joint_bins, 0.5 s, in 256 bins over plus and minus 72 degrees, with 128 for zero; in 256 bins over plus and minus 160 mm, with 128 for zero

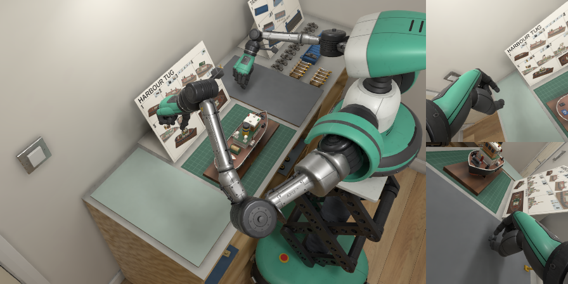R joints 69 38 -70 48 113 -77 -91, 563 -240 32, -1 5 -100, -2 100 5, 6, tips 15 31 124, 16 61 125, 6 44 74, -10 40 66, -22 39 59. L joints 62 69 -22 110 72 -97 27, 473 354 365, -1 -1 -100, -100 0 1, 9, tips 15 -30 124, 15 -64 125, 6 -43 74, -10 -40 66, -22 -39 59. Torso joints 291. Base. Camera -7 900 1155, 35 -53 -77, -84 -55 0

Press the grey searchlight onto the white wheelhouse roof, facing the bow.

126 128 129 127 128 129 126 1 128 133 128 129 121 128 128 128 128 128 128 128 128 128 128 128 128 128 128 128 128 128 25 128 128 128 128 128 128 128 128 128 128 128 128 128 128 128 128 128 128 128
